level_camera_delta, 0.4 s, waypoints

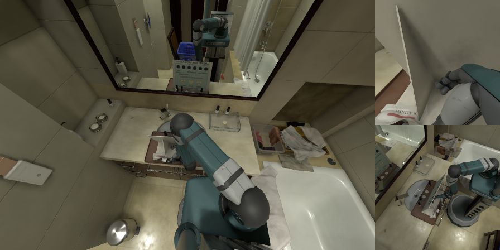R -128 899 365, -73 68 6, 13 6 99, 92, tips 15 -13 123, 21 95 125, 5 93 125. Base. Head 8 55. Camera 1755, 0 82 57, 100 0 0

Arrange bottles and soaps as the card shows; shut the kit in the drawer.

R492509514509499504484t500514502i500496500m500498500 B500500500 E500500
